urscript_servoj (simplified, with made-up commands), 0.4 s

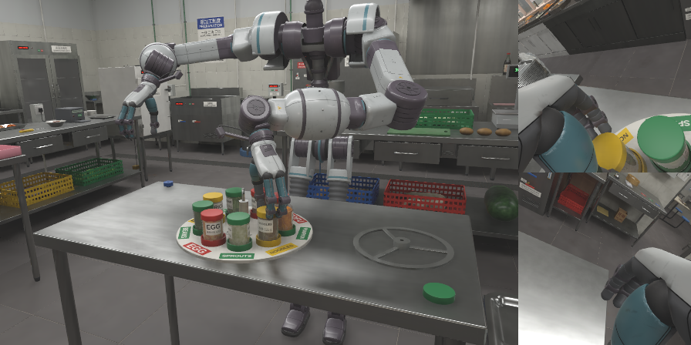R joints 42 85 -37 123 50 -64 60, 578 -462 247, 1 0 -100, 97 -26 1, 75, tips 21 10 153, 30 106 155, 6 105 154. L joints 73 22 -73 85 25 -100 101, 786 73 103, 1 0 -100, -68 -73 -1, 50, tips 21 -20 153, 31 -90 155, 6 -90 154. Torso joints 539. Base. Camera 1666 423 445, -89 -37 -25, -38 92 -3
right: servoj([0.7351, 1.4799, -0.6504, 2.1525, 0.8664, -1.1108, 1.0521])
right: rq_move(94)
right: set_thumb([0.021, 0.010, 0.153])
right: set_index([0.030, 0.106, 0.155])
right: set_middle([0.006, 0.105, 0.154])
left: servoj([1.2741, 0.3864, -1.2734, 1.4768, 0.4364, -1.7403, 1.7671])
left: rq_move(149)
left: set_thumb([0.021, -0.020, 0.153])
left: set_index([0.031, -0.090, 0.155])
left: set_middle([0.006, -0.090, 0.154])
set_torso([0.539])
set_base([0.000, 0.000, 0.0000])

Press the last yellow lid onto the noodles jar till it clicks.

right: servoj([0.7343, 1.4793, -0.6511, 2.1522, 0.8657, -1.1106, 1.0523])
right: set_index([0.030, 0.105, 0.155])
left: servoj([1.2647, 0.3838, -1.2759, 1.4677, 0.4291, -1.7294, 1.7690])
left: rq_move(142)
left: set_thumb([0.021, -0.018, 0.152])
left: set_index([0.031, -0.092, 0.155])
left: set_middle([0.006, -0.091, 0.154])
set_base([0.000, 0.000, 0.0002])
